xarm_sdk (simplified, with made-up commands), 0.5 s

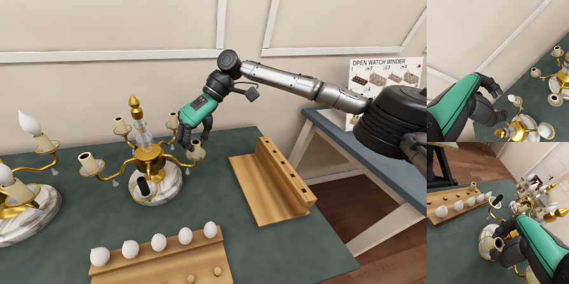R 515 -75 202, 2 4 -100, -35 94 3, 21, tips 15 29 124, 23 65 125, 6 65 125, -10 43 56, -22 42 51. L 536 329 462, -1 -1 -100, -98 20 1, 35, tips 15 -22 125, 23 -72 126, 7 -72 125, -10 -40 66, -22 -39 59. Base. Head -14 32. Camera 154 -22 519, 73 -21 -65, -24 -97 4
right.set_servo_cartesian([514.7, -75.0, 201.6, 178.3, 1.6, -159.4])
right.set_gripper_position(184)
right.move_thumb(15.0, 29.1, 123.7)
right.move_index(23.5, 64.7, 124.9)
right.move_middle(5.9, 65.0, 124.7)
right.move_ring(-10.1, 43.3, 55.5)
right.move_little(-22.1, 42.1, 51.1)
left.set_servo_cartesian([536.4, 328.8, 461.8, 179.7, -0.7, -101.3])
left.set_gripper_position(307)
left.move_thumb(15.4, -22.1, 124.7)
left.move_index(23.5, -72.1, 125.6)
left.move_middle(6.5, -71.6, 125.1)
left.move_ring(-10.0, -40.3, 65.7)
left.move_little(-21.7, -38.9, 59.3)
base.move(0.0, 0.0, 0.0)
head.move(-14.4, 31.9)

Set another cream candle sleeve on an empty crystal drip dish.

right.set_servo_cartesian([514.6, -75.0, 199.4, 178.3, 1.6, -158.1])
right.set_gripper_position(202)
right.move_thumb(14.9, 27.6, 123.9)
right.move_index(23.8, 66.2, 125.1)
right.move_middle(5.9, 66.2, 124.9)
right.move_ring(-10.2, 43.5, 55.3)
right.move_little(-21.7, 42.1, 51.2)
left.set_servo_cartesian([536.2, 328.8, 461.7, 179.7, -0.7, -101.3])
left.set_gripper_position(305)
left.move_thumb(15.5, -22.7, 124.5)
left.move_index(23.4, -72.2, 125.6)
left.move_middle(6.5, -71.6, 125.0)
left.move_ring(-10.0, -40.2, 65.6)
left.move_little(-21.5, -38.9, 59.3)
base.move(-0.1, -0.1, 0.0)
